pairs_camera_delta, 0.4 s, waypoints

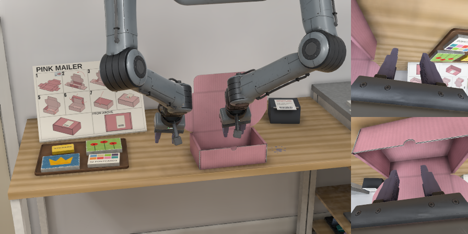R 197 47 1817, 3 52 85, -98 17 -7, 46. L -34 72 1794, -15 54 83, -99 -4 -15, 46. Base. Camera 1585, -2 -93 -37

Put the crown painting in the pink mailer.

R: position x=-1 y=+1 z=+0 | L: position x=-1 y=+1 z=-1 | base forward=+9 left=+116 turn_left=-1.7
